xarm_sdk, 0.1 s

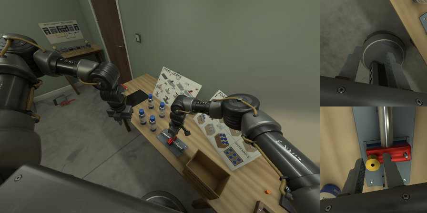R 518 14 69, 1 0 -100, -90 43 -1, 31. L 420 289 242, 0 0 -100, 14 -99 0, 39. Base. Camera 129 20 727, 68 17 -71, 24 -97 0
right.set_servo_cartesian([518.2, 14.2, 69.2, -179.6, 0.0, -115.6])
right.set_gripper_position(237)
left.set_servo_cartesian([419.7, 289.4, 242.1, 179.7, 0.0, 8.3])
left.set_gripper_position(304)
base.move(0.0, 0.0, 0.0)

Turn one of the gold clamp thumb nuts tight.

right.set_servo_cartesian([518.4, 14.2, 70.1, -180.1, -0.2, -87.1])
left.set_servo_cartesian([419.6, 289.3, 242.2, 179.7, 0.0, 8.3])
